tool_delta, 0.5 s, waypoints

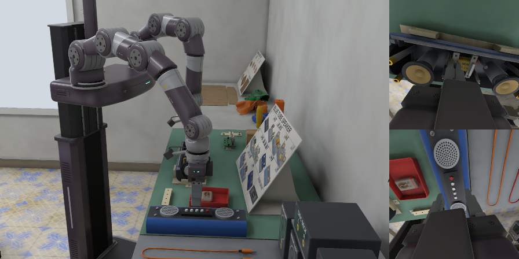R 13 595 1080, 0 100 1, -6 1 -100, 52. L -3 638 1537, 0 100 0, -5 0 -100, 5. Base. Camera 697, 0 33 94, 100 -1 0

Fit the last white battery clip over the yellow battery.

R500499500 L500499514500500500495 B500500500
